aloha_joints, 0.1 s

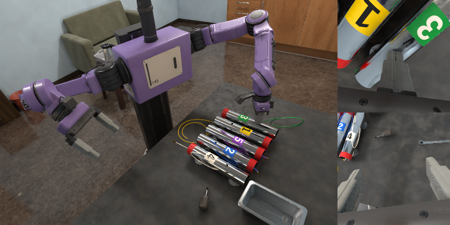R joints 100 111 109 124 93 86 -44, 412 -392 308, 58 40 -71, 57 -82 0, 94. L joints 112 44 59 102 74 87 -106, 518 205 79, 4 4 -100, -73 68 0, 0. Torso joints 695. Base. Camera 881 -415 737, -67 36 -65, 56 82 -13
[1.956, 0.770, 1.035, 1.774, 1.297, 1.513, -1.851, 0.00, 1.742, 1.935, 1.901, 2.156, 1.622, 1.499, -0.767, 1.00, 0.695, 0.000, 0.000, 0.000]

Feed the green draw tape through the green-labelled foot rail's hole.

[1.959, 0.768, 1.037, 1.776, 1.299, 1.517, -1.850, 0.23, 1.742, 1.934, 1.900, 2.156, 1.621, 1.498, -0.766, 1.00, 0.696, 0.000, 0.000, 0.000]
